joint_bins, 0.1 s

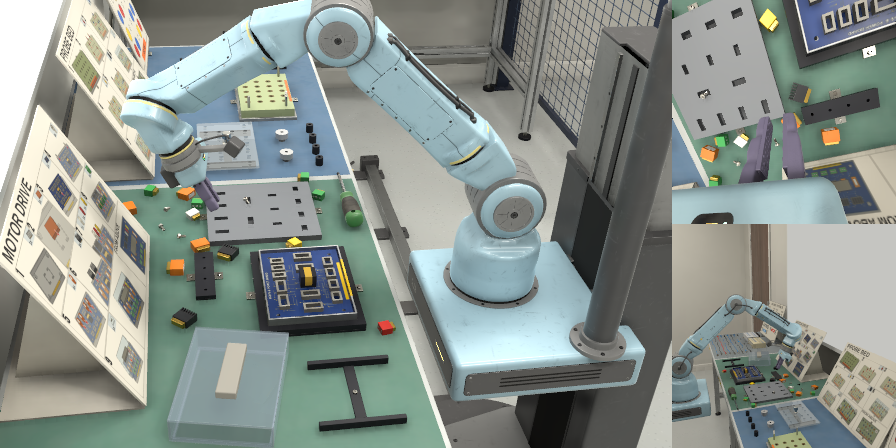R joints 5 39 -8 86 -28 98 -38, 541 -88 96, -44 4 -90, 9 100 0, 13. Torso joints 420. Base. Camera 558 1150 852, -15 -83 -54, -99 16 4

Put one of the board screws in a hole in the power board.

135 142 125 107 132 150 135 47 128 128 128 128
